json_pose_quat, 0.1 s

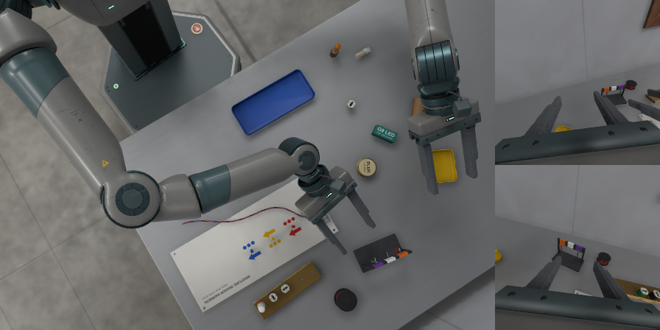R 837 72 905, 86 7 -51, 8 -100 0, 80. L 853 293 1003, 83 -22 -52, -26 -97 0, 80. Base. Camera 653 -109 1892, -10 8 -99, 61 80 0
{"right": {"position": [0.837, 0.072, 0.905], "rotation": [0.020, -0.869, -0.032, -0.494], "gripper": 0.080}, "left": {"position": [0.853, 0.293, 1.003], "rotation": [0.063, 0.863, -0.114, 0.488], "gripper": 0.080}, "base": [0.000, 0.000, 0.000]}

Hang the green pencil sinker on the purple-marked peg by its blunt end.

{"right": {"position": [0.804, 0.070, 0.954], "rotation": [0.018, -0.870, -0.032, -0.491]}, "left": {"rotation": [0.062, 0.863, -0.114, 0.488]}, "base": [0.000, 0.000, -0.001]}
